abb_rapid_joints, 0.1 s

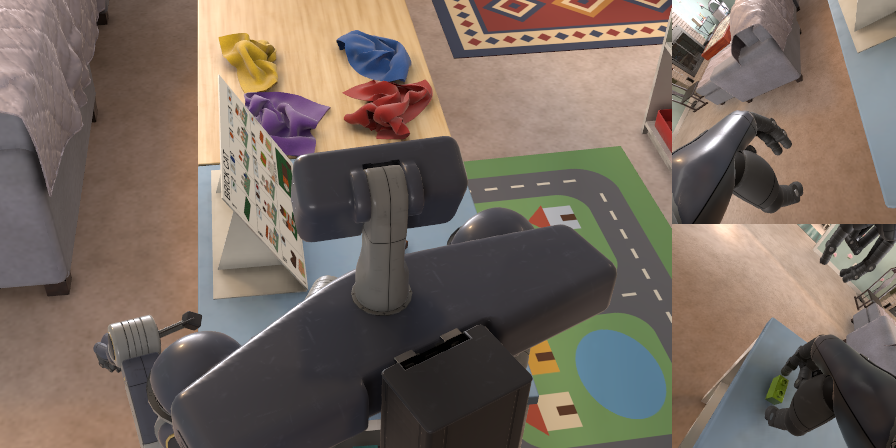R joints 48 29 -91 93 44 -57 -24, 404 -4 780, -1 1 -100, 42 91 0, 27, tips 15 18 125, 15 76 125, 6 43 74, -10 40 66, -21 39 60. L joints 45 14 -50 108 6 -80 9, 481 199 875, 0 0 -100, -100 1 0, 43, tips 15 -18 124, 24 -76 125, 6 -75 125, -10 -41 66, -21 -39 60. Torso joints 603. Base. Camera -592 418 2138, 65 -37 -66, -51 -86 -1
T_ROB_R: MoveAbsJ [47.9,29.0,-91.5,92.6,44.0,-57.1,-24.4], vmax, fine, tool0;
T_ROB_R: g_MoveTo 26.8;
T_ROB_R: Set_thumb [14.7,17.7,124.7];
T_ROB_R: Set_index [14.8,75.6,125.2];
T_ROB_R: Set_middle [6.4,43.4,74.2];
T_ROB_R: Set_ring [-9.7,40.5,65.9];
T_ROB_R: Set_little [-21.3,38.8,59.5];
T_ROB_L: MoveAbsJ [44.8,13.8,-49.9,108.4,6.1,-80.0,8.5], vmax, fine, tool0;
T_ROB_L: g_MoveTo 43.0;
T_ROB_L: Set_thumb [15.0,-17.7,124.2];
T_ROB_L: Set_index [24.0,-75.9,125.2];
T_ROB_L: Set_middle [6.1,-75.4,125.1];
T_ROB_L: Set_ring [-10.1,-40.5,66.3];
T_ROB_L: Set_little [-21.0,-38.8,59.6];
Set_torso [603.4];
Set_base [0.0,0.0,0.0];

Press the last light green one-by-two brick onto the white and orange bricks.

T_ROB_R: g_MoveTo 19.2;
T_ROB_R: Set_thumb [14.7,23.7,124.7];
T_ROB_R: Set_index [14.8,70.6,125.2];
T_ROB_R: Set_middle [6.4,43.5,73.8];
T_ROB_R: Set_ring [-9.7,40.5,66.1];
T_ROB_R: Set_little [-20.8,39.5,59.6];
T_ROB_L: g_MoveTo 43.5;
T_ROB_L: Set_thumb [15.3,-17.0,124.2];
T_ROB_L: Set_index [24.0,-75.6,125.2];
T_ROB_L: Set_middle [6.1,-75.5,125.1];
T_ROB_L: Set_ring [-10.1,-40.5,65.8];
T_ROB_L: Set_little [-20.7,-38.7,59.7];
